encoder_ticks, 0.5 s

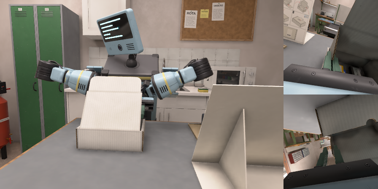R joints 138 33 -109 137 22 -100 113, 529 -127 122, 96 -6 -29, 8 100 3, 20. L joints 141 23 -116 124 -158 91 118, 584 86 112, 96 4 -26, 6 -100 4, 2. Torso joints 327. Base. Camera 1279 123 300, -99 -5 -15, -5 100 2
3613,2420,811,3612,2297,906,3331,20,3657,2315,732,3458,254,3082,3389,2,327,0,0,2048

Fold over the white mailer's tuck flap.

3753,2605,866,3605,2624,1214,2912,32,3651,2314,728,3457,249,3082,3393,0,330,0,0,2048
